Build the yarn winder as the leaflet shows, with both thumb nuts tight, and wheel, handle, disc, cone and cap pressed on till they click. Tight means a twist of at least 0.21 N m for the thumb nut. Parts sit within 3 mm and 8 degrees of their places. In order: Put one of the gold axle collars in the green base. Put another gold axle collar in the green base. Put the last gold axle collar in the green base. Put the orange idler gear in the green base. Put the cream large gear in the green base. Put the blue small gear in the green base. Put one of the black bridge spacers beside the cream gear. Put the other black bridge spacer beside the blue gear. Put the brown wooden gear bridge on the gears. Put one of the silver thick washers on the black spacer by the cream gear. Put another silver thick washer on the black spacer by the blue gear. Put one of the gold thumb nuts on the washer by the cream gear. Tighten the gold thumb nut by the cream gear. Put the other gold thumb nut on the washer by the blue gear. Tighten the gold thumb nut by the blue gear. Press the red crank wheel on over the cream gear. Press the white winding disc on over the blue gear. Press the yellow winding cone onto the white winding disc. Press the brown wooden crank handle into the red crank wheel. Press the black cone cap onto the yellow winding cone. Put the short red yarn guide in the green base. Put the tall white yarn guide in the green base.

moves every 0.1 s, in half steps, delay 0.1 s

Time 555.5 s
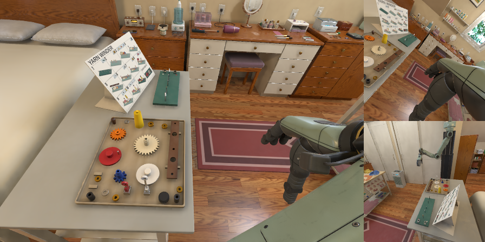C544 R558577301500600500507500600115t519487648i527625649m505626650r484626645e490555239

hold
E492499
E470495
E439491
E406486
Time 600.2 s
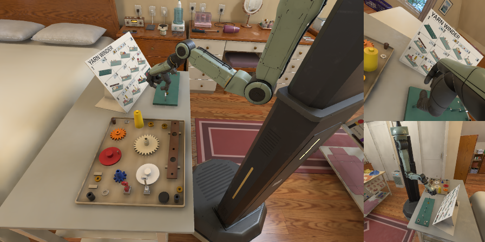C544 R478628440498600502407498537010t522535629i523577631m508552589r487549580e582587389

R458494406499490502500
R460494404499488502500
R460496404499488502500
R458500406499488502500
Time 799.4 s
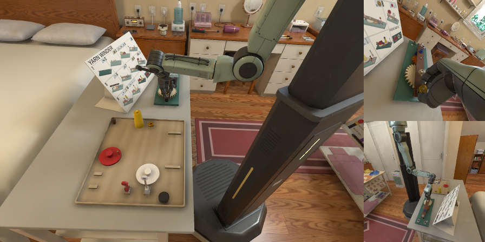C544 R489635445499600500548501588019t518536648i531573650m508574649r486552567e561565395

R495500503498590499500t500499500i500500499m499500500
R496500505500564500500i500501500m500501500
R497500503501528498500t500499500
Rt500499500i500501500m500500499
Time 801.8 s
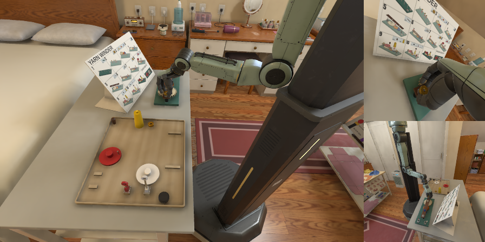C544 R488635445500600500437500578033t519530648i531582650m508582650r487549580e587567387

R502500501499458502500
R503500500499458502500
R503500500500456500500
R500500500502456501500
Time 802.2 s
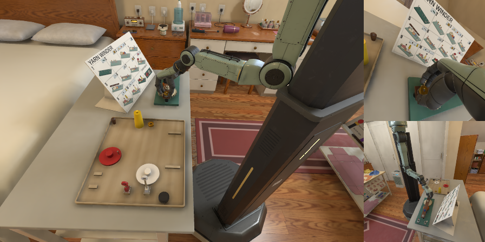C544 R488635444500600499415501553033t519530648i531582650m508582650r487549580e587567386

R500500500500454500500
R500500500500452500500
R502500501500450500500
R502500501500450500500
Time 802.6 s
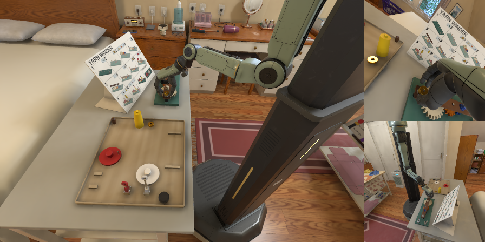C544 R488635444500600500402500520033t519530648i531582650m508582650r487549580e584567387

R500498503500446500500
R502500501498438499500
R502500501498430499500
R500500500498424499500
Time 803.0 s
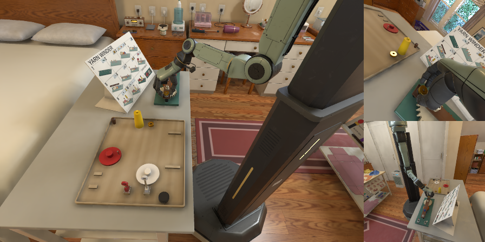C544 R489635444500600501403500477033t519530648i531582650m508582650r487549580e576567394

R502502501500418497500
R502500501500410497500t500502500i500498500m500497500
R502500501500406497500t500501500i499499500m500499500
R500500503500402497500t501508498i499496499m500496498r500500498
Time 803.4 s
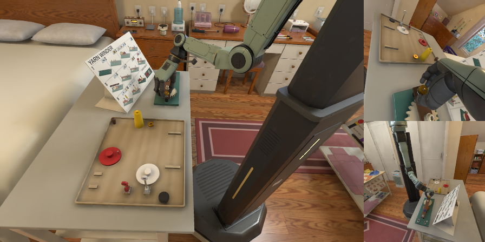C544 R489635444499600501435500424032t519530648i531581650m508582650r487549580e563564409

R500498503500402497500t500502500i500497500m500497500r500500499
R500498503500414497500i500496500m500496500r500499500
R500498500498478496500t499496501i500497501r500500501
R500500497500552497500i500496500m500496500
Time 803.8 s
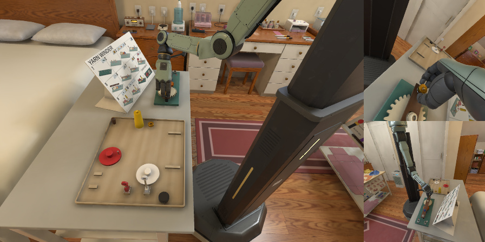C544 R489635445498600500501500400025t520533648i531578650m508578650r487548579e547557420

R503500497501590498500t500500501i500499500m500498500
R504500498500598500500t501513497i499495498m500495498r500500498
R501500498500598500500t502526493i498489497m500491496r500500496
R498502499500596500500t503531489i498486495m499486494
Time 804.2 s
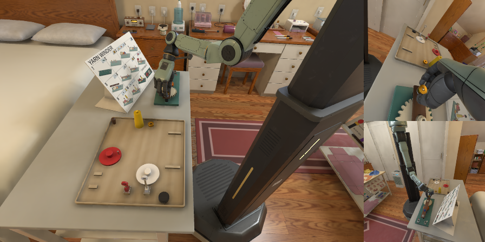C544 R489635445500600500449500414022t519533649i530575650m508575650r487548579e559562413

R497500497500590500500r500500496
R497500497502580501500t504530489i498487495m499486494r500500497
R497500497502574501500m500487495r500500497
R497500497502568501500m500488495r500501497
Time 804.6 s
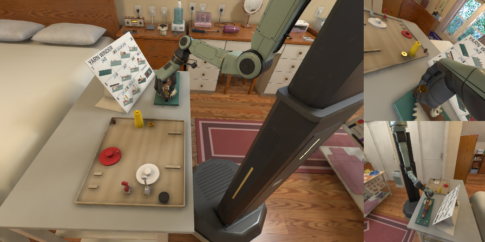C544 R489635445501600499406500465017t519536648i530572649m507572649r487549574e573567398

R496500499502560501500r500501497
R496500499502554501500
R496500499502552501500t505529490i498488496r500501497
R496500499502550501500
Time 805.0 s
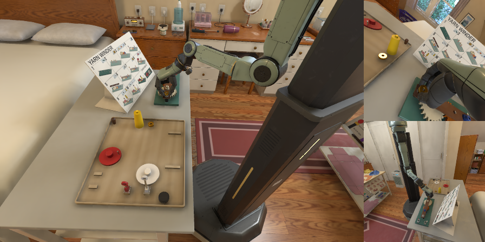C544 R489635445500600499401501511017t518536648i530572649m507572649r487549571e582567389

R496500499503548500500
R496500499503546500500t505527491i498489496m500489495r500501498
R496500499502544501500
R496500499500542500500r500501499
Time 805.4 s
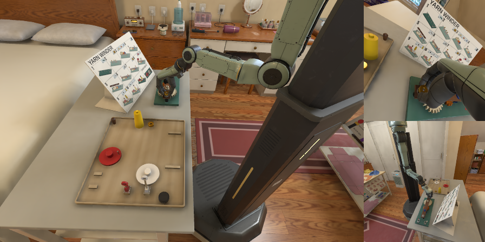C544 R489635445501600500411501546017t518536648i530572649m507572649r487551568e587567386

R496500499500544500500t505526491
R496500499502546501500
R496500499502546501500
R496500499500544500500
